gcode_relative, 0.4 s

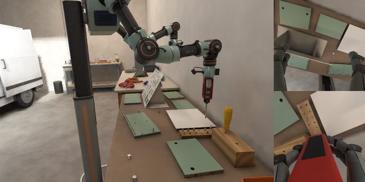R 503 -371 220, 1 2 -100, 59 81 2, 36, tips 0 -31 144, 12 20 148, -12 25 145. L 589 126 374, 0 0 -100, 0 -100 0, 126, tips 0 75 145, 12 -74 147, -12 -74 147. Base. Camera -59 -1020 458, 27 93 -25, 96 -29 -4

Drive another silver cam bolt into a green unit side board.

T1 G91 G1 X18.6 Y-11.6 Z-12.5 A0.5 B-0.2 C-0.3 S21.2
